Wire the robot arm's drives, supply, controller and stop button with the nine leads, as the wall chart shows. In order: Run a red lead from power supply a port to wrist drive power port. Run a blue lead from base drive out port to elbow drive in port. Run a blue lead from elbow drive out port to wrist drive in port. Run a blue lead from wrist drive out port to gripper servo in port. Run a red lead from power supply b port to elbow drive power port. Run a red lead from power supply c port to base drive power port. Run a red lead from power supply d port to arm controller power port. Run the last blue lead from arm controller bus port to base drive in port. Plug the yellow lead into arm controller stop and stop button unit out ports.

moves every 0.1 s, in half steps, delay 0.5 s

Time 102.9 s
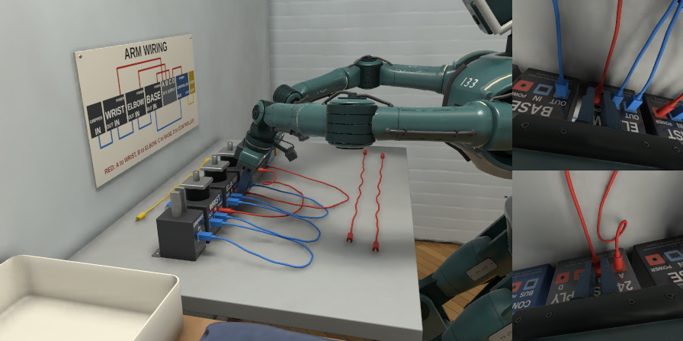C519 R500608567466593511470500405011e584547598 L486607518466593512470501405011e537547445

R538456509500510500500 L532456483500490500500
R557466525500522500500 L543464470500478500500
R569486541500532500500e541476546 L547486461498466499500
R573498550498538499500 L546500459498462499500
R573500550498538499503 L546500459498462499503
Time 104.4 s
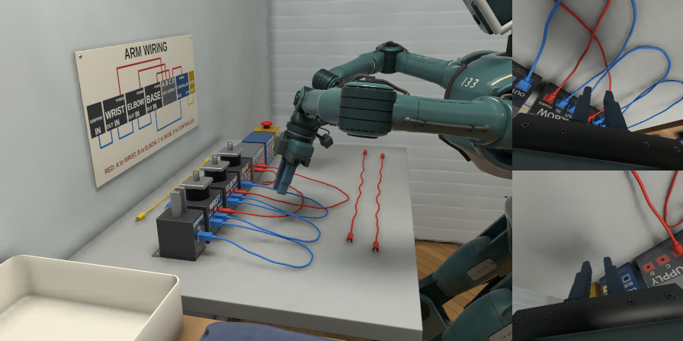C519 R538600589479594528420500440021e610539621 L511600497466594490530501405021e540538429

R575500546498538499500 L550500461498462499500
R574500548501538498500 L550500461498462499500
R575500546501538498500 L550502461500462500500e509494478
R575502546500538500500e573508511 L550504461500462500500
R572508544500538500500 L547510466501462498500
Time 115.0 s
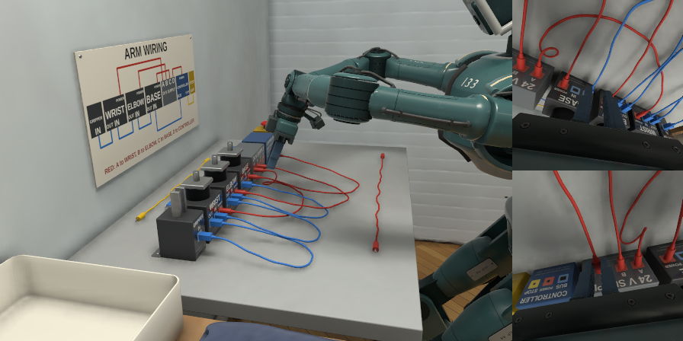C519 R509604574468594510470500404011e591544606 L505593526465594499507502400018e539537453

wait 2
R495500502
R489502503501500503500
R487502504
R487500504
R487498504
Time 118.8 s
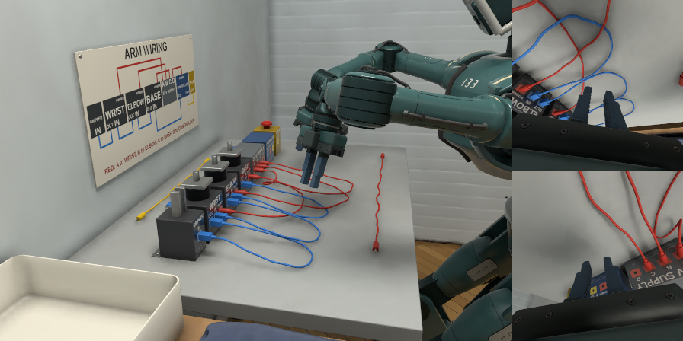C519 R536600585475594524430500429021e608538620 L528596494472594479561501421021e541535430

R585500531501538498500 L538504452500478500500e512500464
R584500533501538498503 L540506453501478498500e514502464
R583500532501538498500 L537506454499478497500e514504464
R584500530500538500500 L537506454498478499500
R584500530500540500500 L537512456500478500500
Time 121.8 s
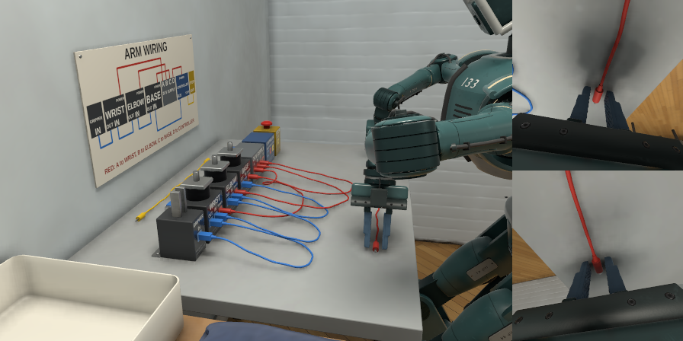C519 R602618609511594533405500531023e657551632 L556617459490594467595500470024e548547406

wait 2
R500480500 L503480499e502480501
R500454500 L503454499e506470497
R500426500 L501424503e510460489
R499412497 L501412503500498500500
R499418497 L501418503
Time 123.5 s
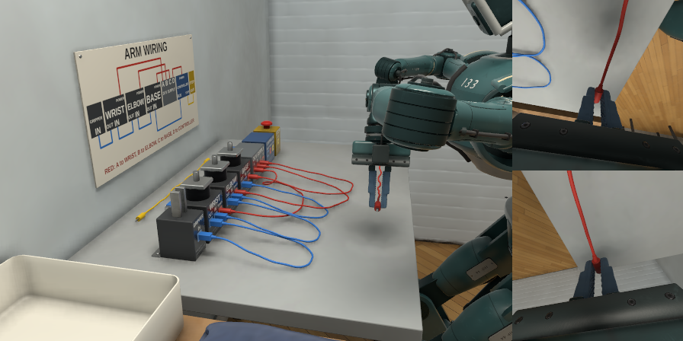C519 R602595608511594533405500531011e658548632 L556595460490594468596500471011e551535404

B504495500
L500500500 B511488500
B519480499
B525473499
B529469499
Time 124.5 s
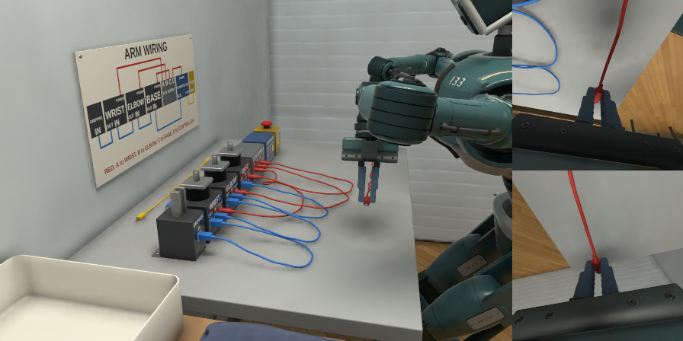C519 R598595617511594533405500531011e654548641 L551595470490594468596500470011e546535414

B509491500
hold
hold
hold
hold
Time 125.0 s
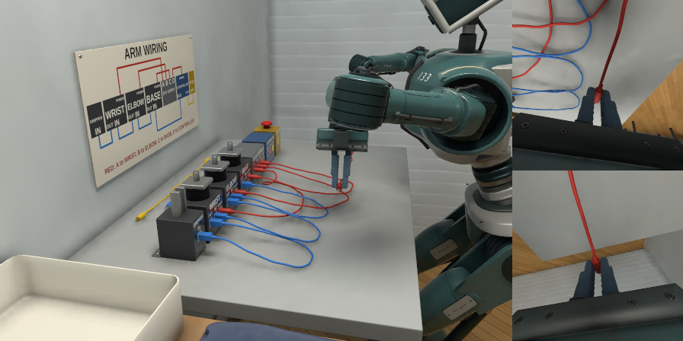C519 R588596637511594533405500531011e645548661 L541595490490594468595500470011e536535434

hold
hold
hold
hold
hold
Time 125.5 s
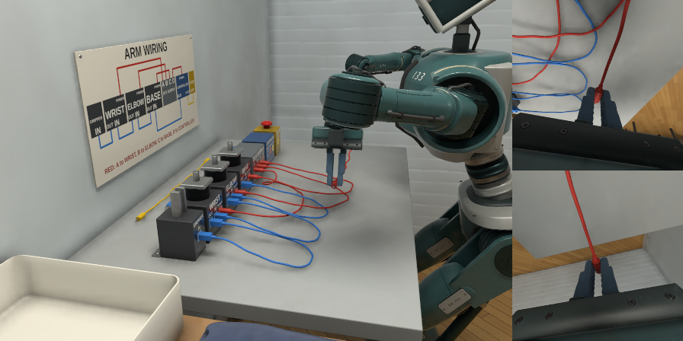C519 R587595640511594533405500531011e643548663 L540595492490594468595500470011e535535436

hold
hold
R475500500500488500500 L477500522500512500500
R452500502500474500500 L454500544500526500500
R435500504500466500500 L438500558500532500500
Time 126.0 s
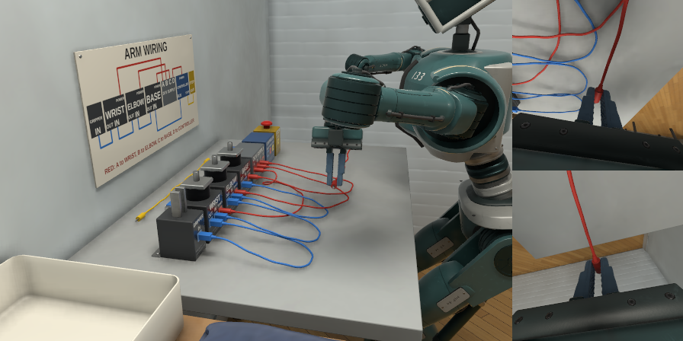C519 R587595640511594533405500531011e643548663 L540595493490594468595500470011e535535436

R431498502500464500500 L434500562500534500500
R429498501500464500500 L434500565500536500500
R430500500499462502500 L438500567502538501500e481494549
R435500495499462502500 L444500568502536501500e483494550
R438500493499462502500 L450500569502536501500e485496551
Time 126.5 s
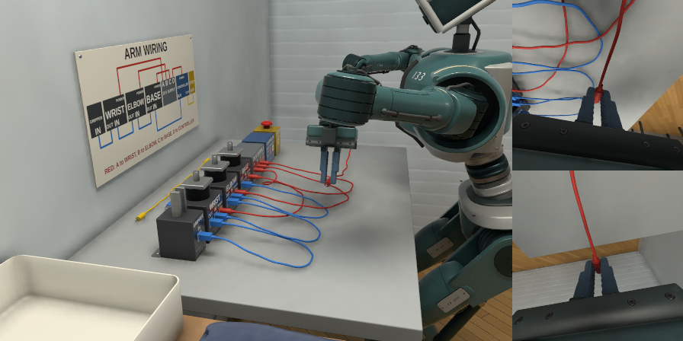C519 R582595640508594534403500523011e639547664 L535595497487594469592500462011e533535441

R443500488500464500500 L458504571502536501500
R448500484500464500500 L466504573502536501500
R452498479502464501500 L474504576500536500500
R456500477499464502500e474486493 L480506582500536500500
R459500474499464502500e478490495 L489506587502536501500
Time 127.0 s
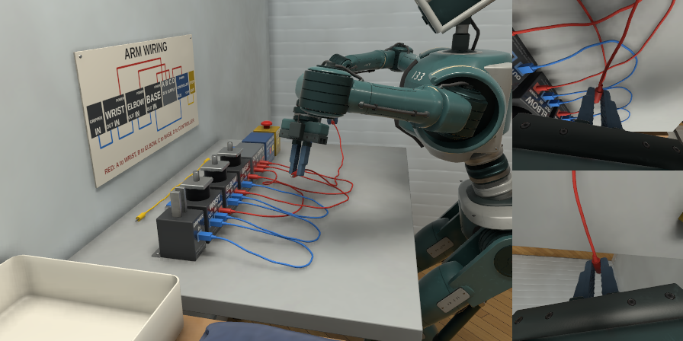C519 R564595641496594534401500489011e628544664 L519595515478594474575500434011e527534454

R463500472500464500500e476494494 L496506590502536501500
R466502466500464500500 L502508591502538501500
R465500464500464500500 L505510593500538500500
R468498463500464500500 L508508592502536501500
R469500464499464502500 L508510592502536501500
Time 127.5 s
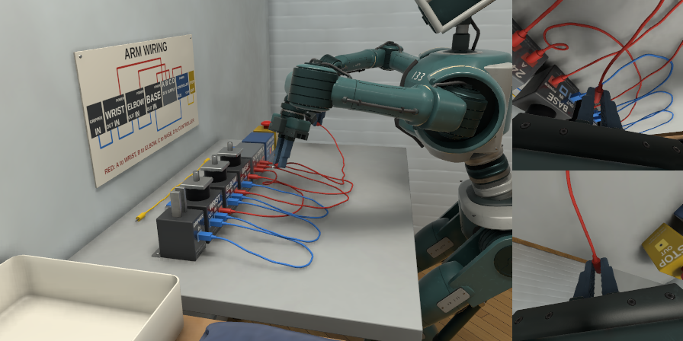C519 R550595636485594531410500457011e619542662 L511596535471594482550499413011e523535470

R471500465499464502500 L508510592502536501500
R474502468500464500500 L506512587500536500500
R478502473500464500500 L503518567500536500500
R482502479498466499500 L498526542502534501500
R489502487500466500500 L493534521502532501500
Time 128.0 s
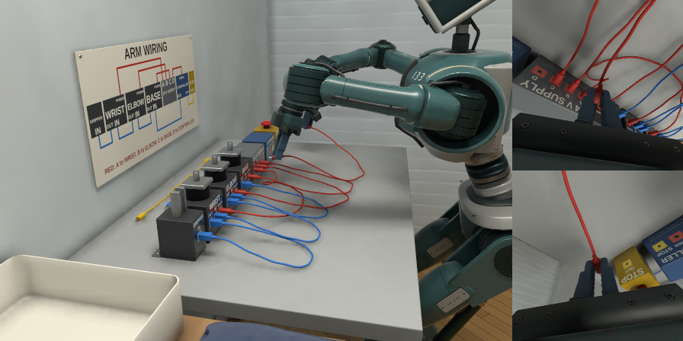C519 R540595628476594525429501429011e612541660 L511598559467594494518500402011e523537489

R494502495500468500500 L492536511502530501500
R498502499499480502500 L494524503500520500500
hold
hold
hold
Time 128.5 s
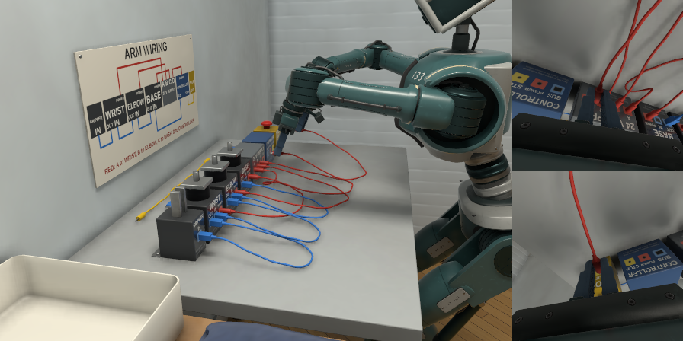C519 R533596620469594515456500410011e608541659 L513603579466594505485500401011e526541502

L500500500
hold
L501500498
hold
hold
hold
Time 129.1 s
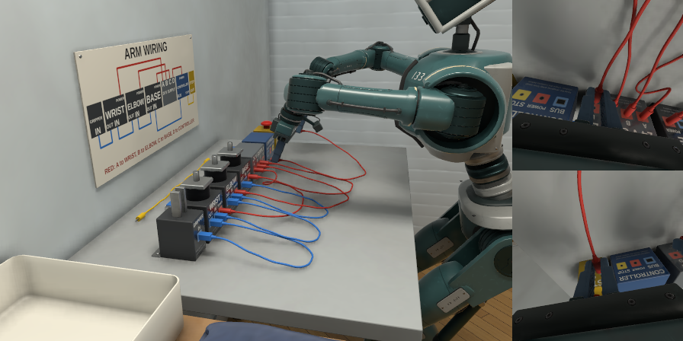C519 R533596619467594510470500404011e610542660 L511607580467594510471500404011e525544501

L490500502502500501500
L482500504502502501500
L482502504
L487500504
L487498504
L486498506
L482496504
L479496505
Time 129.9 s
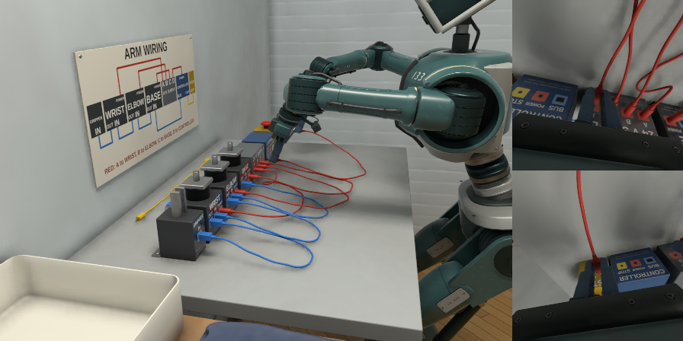C519 R533596619467594510470500405011e610542660 L509607580467594511470500405011e525544500

L477496506
L475496505
L479496505
hold
hold
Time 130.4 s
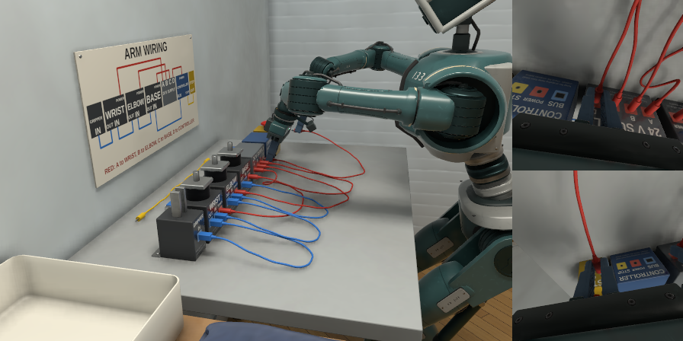C519 R533596619467594510470500405011e610542660 L507607581468594511470500405011e525545501

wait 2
L493498501
L501500498
L504500497503500504500
R500500500
hold
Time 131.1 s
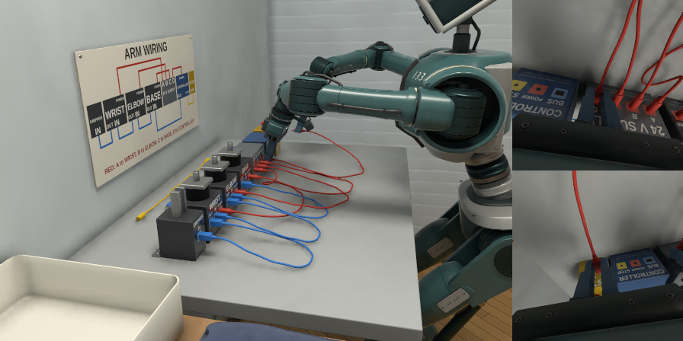C519 R533596619466594510470500405011e610542660 L505607582469594510470500405011e526545502

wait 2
L503500499500500500510
L501500498500500500507
L501498498
L501490498
R498500499 L512472495
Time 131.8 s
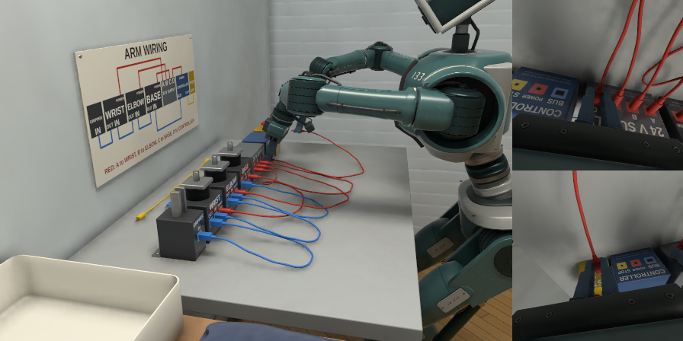C519 R533596619467594510470500405011e610542660 L505608582466593512470501405011e525545501

R497502494 L521456486498496499500
R481508476 L525454461500486500500
R465514459e448494479 L524462433500474500500
R455518447e434494470 L522470415500468500500
R454520445e433496465 L524476411498466499500
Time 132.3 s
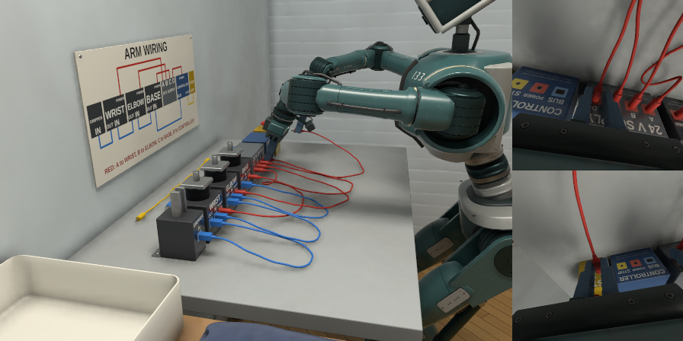C519 R533596619467594510470500405011e610542660 L506606581466593512470501405018e525544501

R460524452 L521480421498466499500
R466528462500500500500 L513484437500466500500
R474536475 L505492455500466500500
R481536488 L499498472498470499500
R491524495 L498500487498482499500
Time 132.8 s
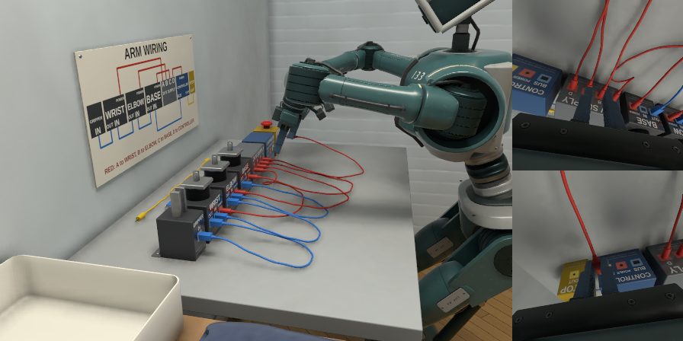C519 R525599610467594510470500405011e600541656 L512596566464593506488501401018e524537491

hold
R500500500 L500500500500498500500
hold
hold
R492500503
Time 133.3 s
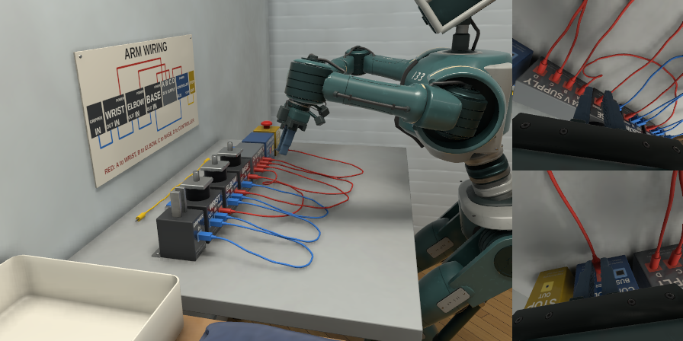C519 R517608603467594511470500405011e588544649 L514593553465593495517501401018e523534482

R487500504501500503500
R485500503
R487500504
R485500503
R485498503
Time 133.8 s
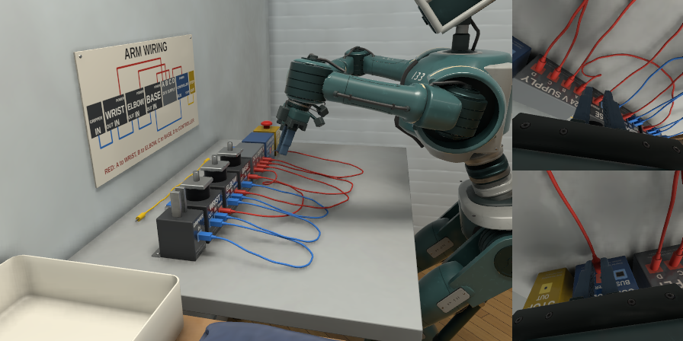C519 R517608603467594511470500405011e588545649 L514593553465593494518501402018e523534482

R484496505
R480494508
R477494509
R475494509
hold
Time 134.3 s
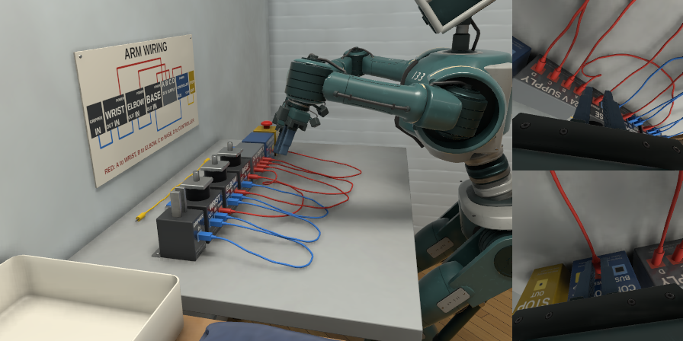C519 R513608604466594511470500405011e586545648 L514593553465593494518501402018e523534482

R481494506
hold
hold
R492498503
R502500501
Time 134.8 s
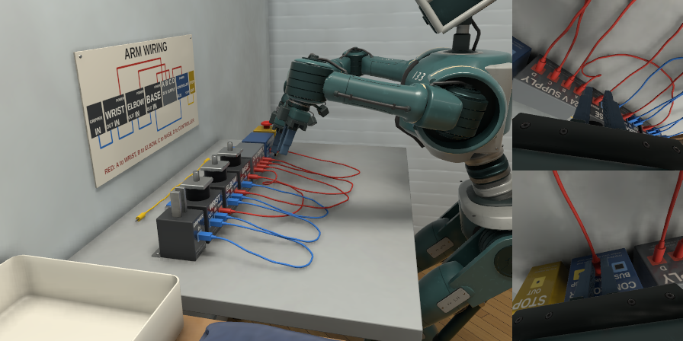C519 R512608604468594510470500404011e585545647 L515593553465593495518501402018e523534482

R504500500
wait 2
R503500499498500499510 L490490484503494499500
R503498499499500497507 L481480467504488497500
R500494500 L472472458504486497500
R503488499 L469470456504484497500
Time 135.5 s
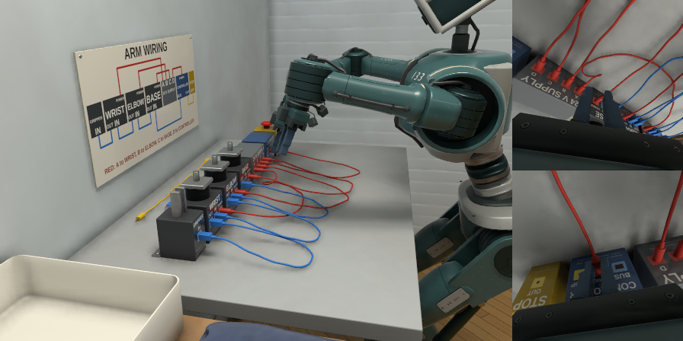C519 R512608604466593511470500404011e586545648 L514593553465593494518501402018e523534482

R512468499 L467468451506482497500
R521448499499504502500 L466468448506482497500
R524436515496516498500 L462468448506482497500e510488451
R524432531493528496500 L457468453508480497500
R523432542492534498500 L451472456507478499500
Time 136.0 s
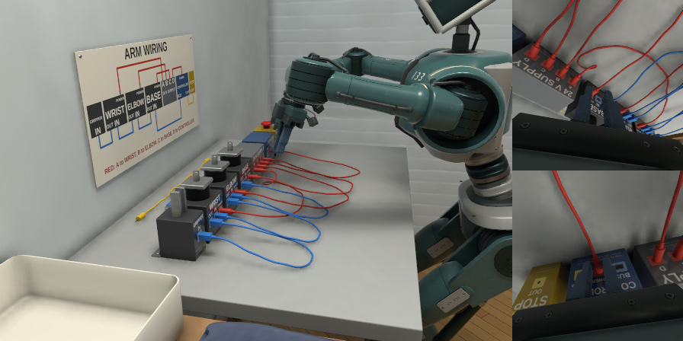C519 R512608604467594511470500405018e586545648 L511590548467594494525503403018e524533476

R522434541492534498500 L449476460505480498500
R512440542490534497500 L443480463507480499500
R500448543490536497500 L438484468507480499503
R487460543492536498500e504480497 L433492476507480499500
R473470542491534500503 L430496484507480499504
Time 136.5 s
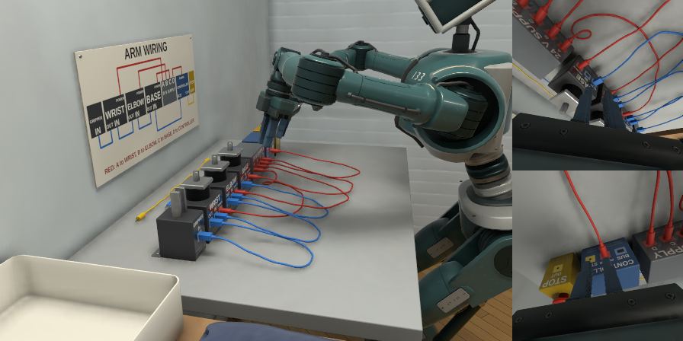C519 R517594607468594511460498408018e591539650 L500581535470595495541508409018e525531463

R457480543491534500500 L429498485506480501500
R444488543493534501500 L430498488506480501500
R436496541492534503500 L430500488506480501500
R433498542491534504504 L430502488508482502503
R430500543491534504500 L429508490508480502500
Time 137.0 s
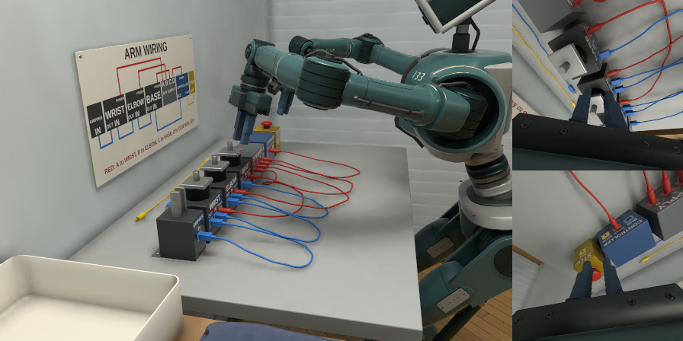C519 R518578620474596513431491429019e596533652 L483576526473596496559513420023e526532459

R430502543493534505500 L431518493508478502500
R435512538493534505500 L438530497508478502500
R439522534493536505500 L445540498507480504500
R446538526495536506500 L453550503507480504500
R453550521494534508503 L459558506507480504500
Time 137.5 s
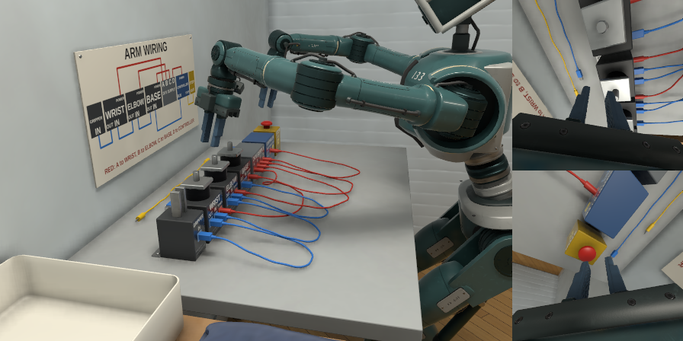C519 R505576630476596512414485452025e588534647 L466576523474596497571518432026e524533464

R460564515494534508500 L466562509507480504500
R464572513495534509500 L470564509507480504500
R466576509495534509500 L473562508505482503500
R466574509495534509500 L474558507504484505500
R468568510496532507500 L477550509504486505500
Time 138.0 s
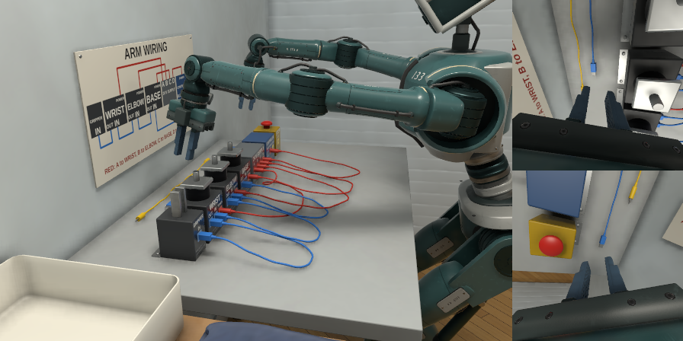C519 R489580640477596513404479484025e576537637 L450584522473596499583523449026e522539475

R473558508496528507500 L479542505505488503500
R485534503 L489526503504492502500
R495512502501506503500
hold
hold
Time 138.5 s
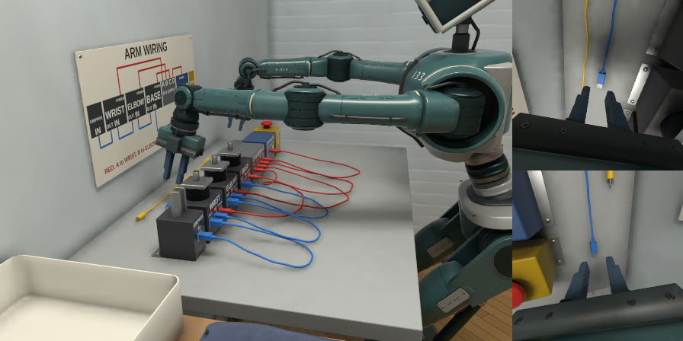C519 R479599643474595515405472516028e568547628 L442601524471596500590527465026e522548485

R501518503 L498516499
R503534504 L496534498
R503538504500502500500 L498538499
R502530501500502500497 L500532500
R500524500 L501524498
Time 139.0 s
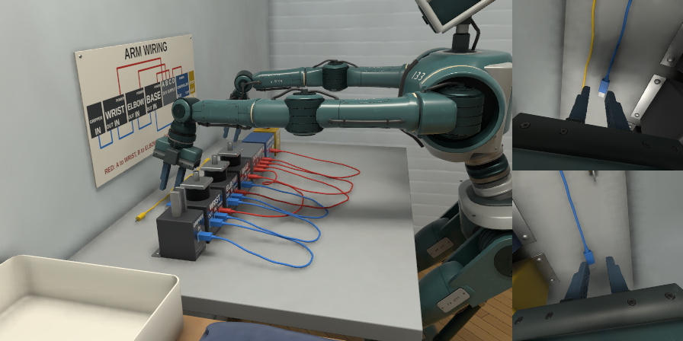C519 R475607645473595518409469529028e564552622 L439607525469595500591529472026e522552490

R500520500500500500496 L501520498500500500495
R500516500 L500514500
R500508500 L500506500
R500506500 L499506502
hold
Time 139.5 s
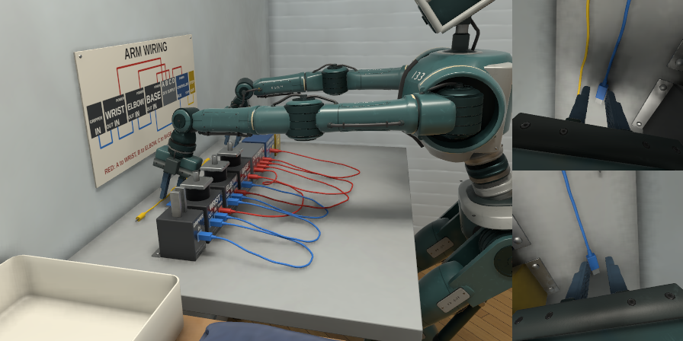C519 R476614645473595518410469530025e564556622 L438614525469595500591529472026e523556492

hold
hold
R500506500500500500479 L499506502500500500479
hold
hold
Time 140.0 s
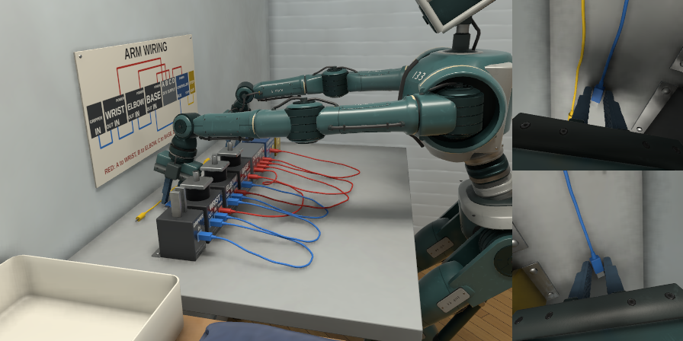C519 R476617645473595518410469530021e564557621 L439616524469595500591530472021e523557492

hold
hold
hold
R500478500 L500478500
R500450500499500497500 L500450500
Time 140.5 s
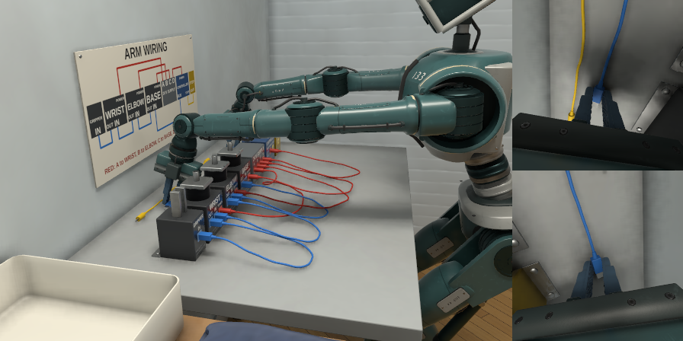C519 R476617645473595518410469530016e564557621 L439616524469595500591530472016e523557492

R507422499500500496500 L508422497499500497500
R516408495499500493500 L518410496499500493500
R528402494497498489500 L527402492497500489500
R535402489494498486500 L535402489496500487500
R537402490495500484500 L538400488496500487500
R538402488497500485500 L538402488496500487500
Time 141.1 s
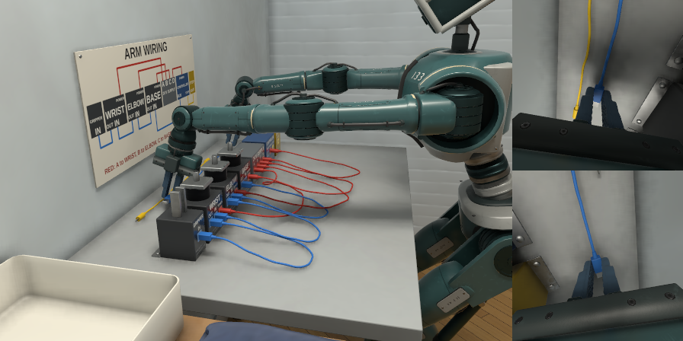C519 R476610645474595517409470530015e564555622 L439610525469595500591529472014e522555490

R546406486496500487500 L545406487496500487500
R556414484496500487500 L555416486496500487500
R566440482497500489500 L565442480
R572468479 L571468476498500495500
R582486477499500497500e572482578 L579486474
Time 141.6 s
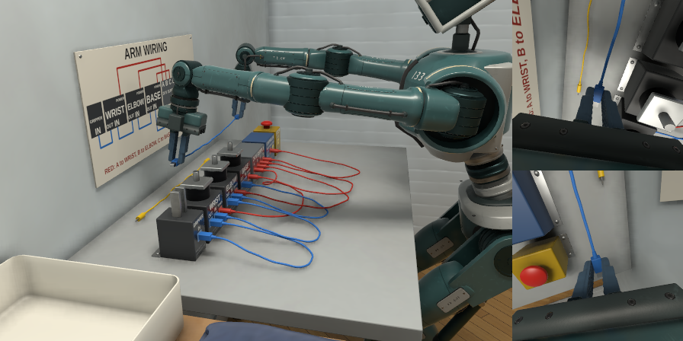C519 R484584643484598514407481530015e566541624 L447583522479598497594519471014e522541486

R594494472e575488573 L591494473e516490405
R602500470 L600500469
R604502469 L603502468
R596504471 L596502471
R585504476499500497500 L583502476
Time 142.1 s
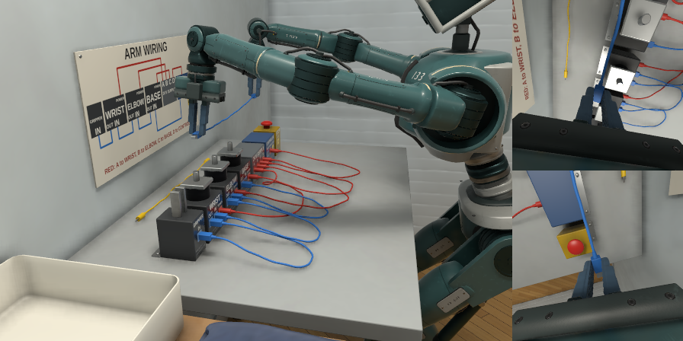C519 R500567637492599512405489530015e575531634 L463567517486599495595512470014e524531473

R561504482 L561504482
R530504491 L530504491
hold
R500502500
hold
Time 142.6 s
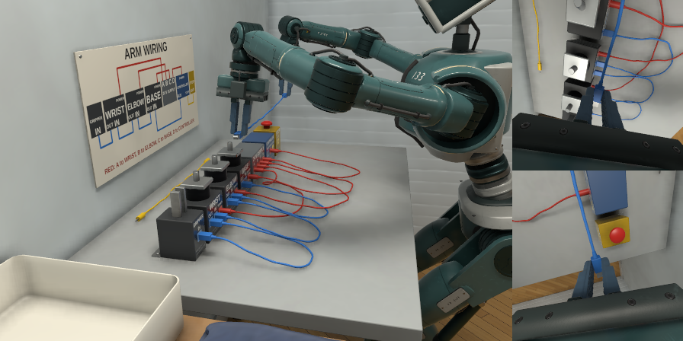C519 R526567630492599512405489530015e595530651 L489567509486599495595512470014e530530449

hold
L500500500 B500502500
B499508500
B499516500
B499523500
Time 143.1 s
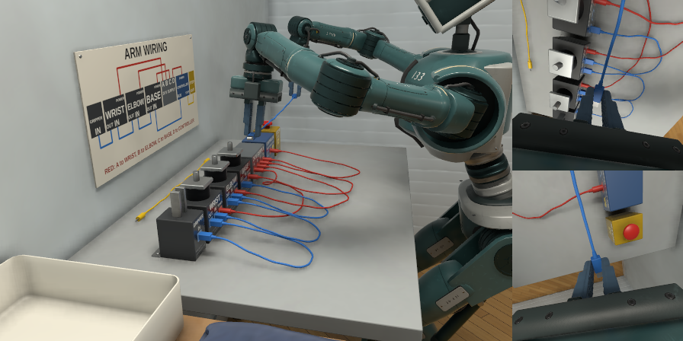C519 R531567628493599511405490530015e600531654 L494567507487599495595511470014e532531444

B500528501
B499531501
B499530500
B499526500
B500519500
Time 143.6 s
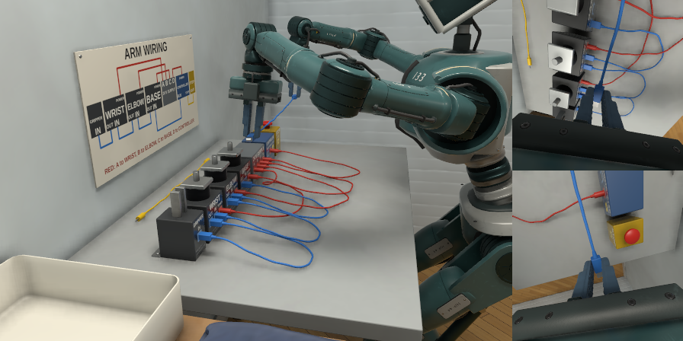C519 R531567624493599511405490530015e600531651 L493567503487599495595511470014e531531441

B500511500
hold
hold
hold
hold
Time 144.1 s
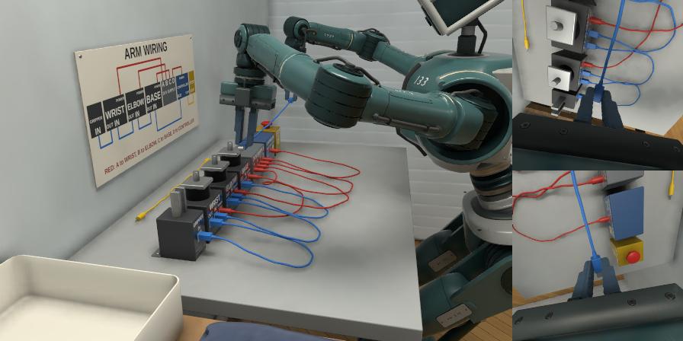C519 R526567609493599512405490530015e595531636 L489567488487599495595511470014e527531426

hold
hold
R501512494500486500500 L509512518500514500500
R505524487499472497500 L520524535499528497500
R507530483499466497500 L526530545499534497500
